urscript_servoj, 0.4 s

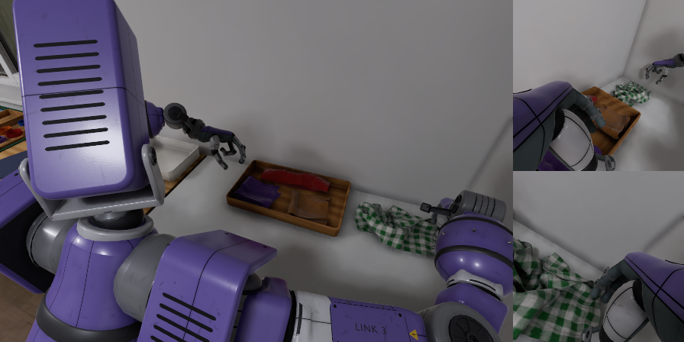R joints 79 72 -37 71 75 -54 -2, 580 -553 880, 8 -2 -100, 99 -12 8, 43, tips 15 18 124, 26 74 126, 6 77 126, -10 40 65. L joints 128 51 -97 98 133 -41 8, 520 39 986, -39 -59 -71, -82 57 -3, 40, tips 15 -19 124, 24 -74 125, 6 -75 125, -10 -40 66. Torso joints 342. Base. Camera -55 -314 1468, 71 34 -61, 41 -91 -3
servoj([1.3801, 1.2570, -0.6531, 1.2327, 1.3118, -0.9476, -0.0271]) # right
rq_move(142) # right
set_thumb([0.015, 0.018, 0.124]) # right
set_index([0.026, 0.074, 0.126]) # right
set_middle([0.006, 0.077, 0.126]) # right
set_ring([-0.010, 0.040, 0.065]) # right
servoj([2.2363, 0.8828, -1.6939, 1.7168, 2.3180, -0.7158, 0.1417]) # left
rq_move(149) # left
set_thumb([0.015, -0.019, 0.124]) # left
set_index([0.024, -0.074, 0.125]) # left
set_middle([0.006, -0.075, 0.125]) # left
set_ring([-0.010, -0.040, 0.066]) # left
set_torso([0.342])
set_base([0.000, 0.000, 0.0000])

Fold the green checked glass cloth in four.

servoj([1.4236, 1.1874, -0.6705, 1.1314, 1.2603, -0.9671, -0.0665]) # right
rq_move(130) # right
set_thumb([0.015, 0.016, 0.124]) # right
set_index([0.024, 0.078, 0.126]) # right
set_middle([0.006, 0.078, 0.125]) # right
set_ring([-0.010, 0.040, 0.066]) # right
set_middle([0.006, -0.074, 0.125]) # left
